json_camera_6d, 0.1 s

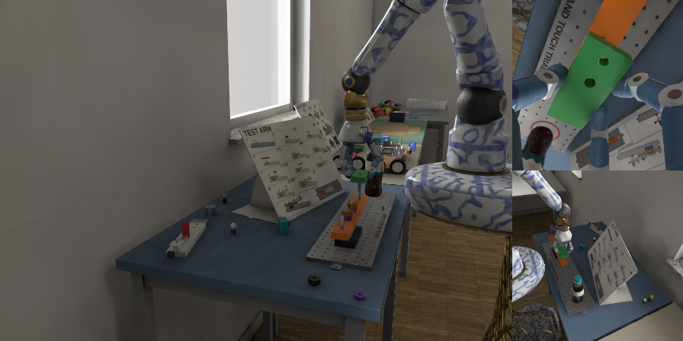R 276 8 1193, 5 97 23, -92 -4 39, 37, tips 0 -38 147, 16 12 144, -17 13 144. Base. Camera 445, -2 -97 -24
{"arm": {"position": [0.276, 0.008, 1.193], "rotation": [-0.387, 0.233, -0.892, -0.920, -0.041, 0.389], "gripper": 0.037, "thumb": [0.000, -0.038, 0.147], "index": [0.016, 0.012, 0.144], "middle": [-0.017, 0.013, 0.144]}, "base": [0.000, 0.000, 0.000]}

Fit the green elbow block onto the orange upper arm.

{"arm": {"position": [0.276, 0.012, 1.195], "rotation": [-0.387, 0.233, -0.892, -0.921, -0.042, 0.388], "gripper": 0.022, "thumb": [0.000, -0.017, 0.140], "index": [0.019, -0.001, 0.141], "middle": [-0.020, 0.001, 0.142]}, "base": [0.000, 0.000, 0.000]}
